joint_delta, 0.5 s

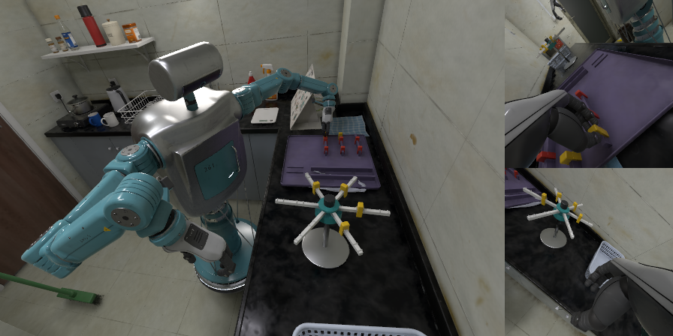R joints 101 61 -59 102 93 -97 13, 490 -309 312, -24 -9 -97, 84 47 -26, 52, tips 15 14 124, 21 80 125, 4 80 125. L joints 108 97 -128 52 146 -81 -120, 273 653 54, 1 -1 -100, -50 87 -1, 10, tips 15 -34 124, 24 -59 125, 6 -59 126. Torso joints 225. Base. Camera 782 -398 766, -58 53 -62, 75 65 -14

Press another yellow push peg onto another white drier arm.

R500500500500500500500501t500500500i500500500m500500500 L508569707577350414646490t500494499i499504499m500504498 B500500500
